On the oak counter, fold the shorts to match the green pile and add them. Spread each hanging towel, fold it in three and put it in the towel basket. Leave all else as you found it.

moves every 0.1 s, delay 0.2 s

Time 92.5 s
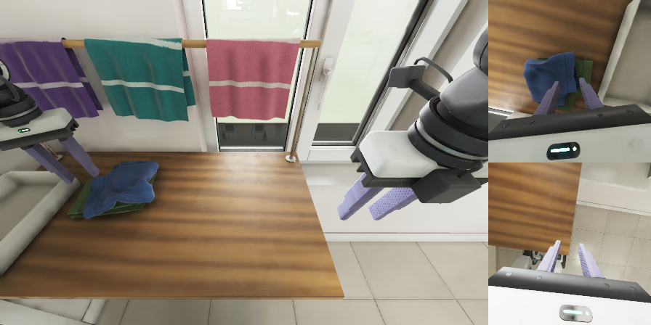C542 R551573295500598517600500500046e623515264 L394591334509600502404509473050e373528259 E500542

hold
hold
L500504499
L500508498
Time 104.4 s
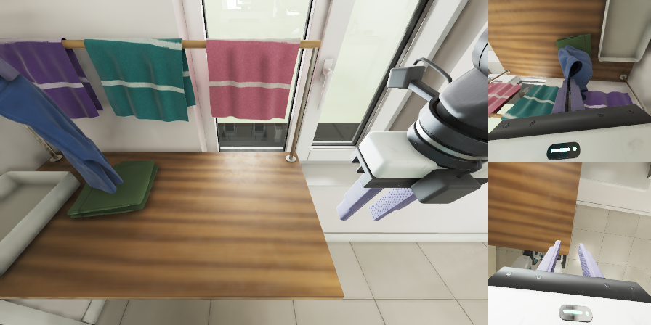C542 R551573295500598517600500500046e623515264 L393529339518595526403522490006e379509260 E500542

hold
hold
hold
hold
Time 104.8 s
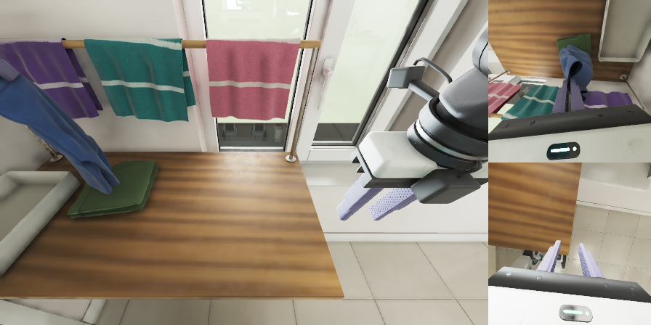C542 R551573295500598517600500500046e623515264 L393529339518595526403522490006e379509260 E500542

hold
hold
hold
hold
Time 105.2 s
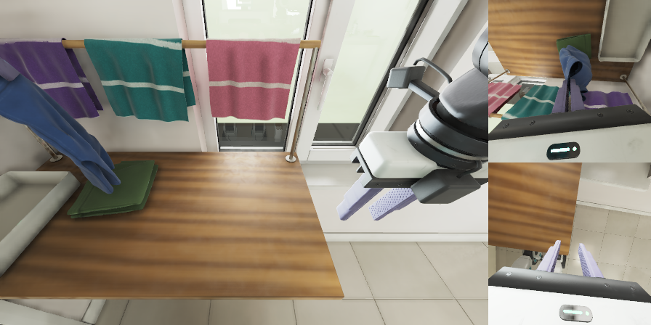C542 R551573295500598517600500500046e623515264 L393529339518595526403522490006e379509260 E500542

hold
hold
hold
hold
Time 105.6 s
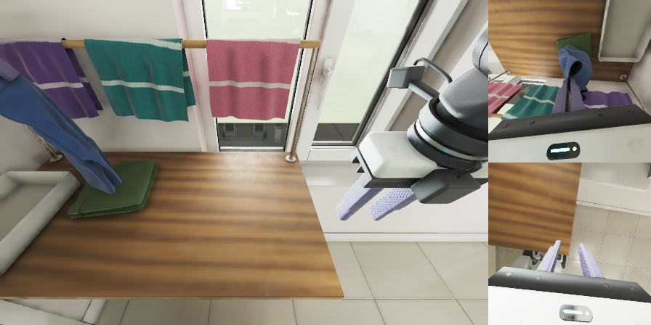C542 R551573295500598517600500500046e623515264 L393529339518595526403522490006e379509260 E500542

hold
hold
hold
hold
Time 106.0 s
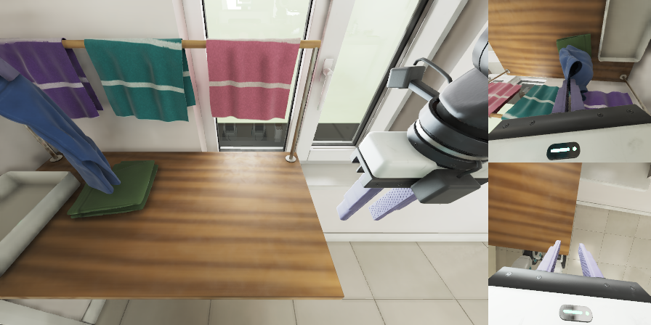C542 R551573295500598517600500500046e623515264 L393529339518595526403522490006e379509260 E500542

hold
hold
hold
hold
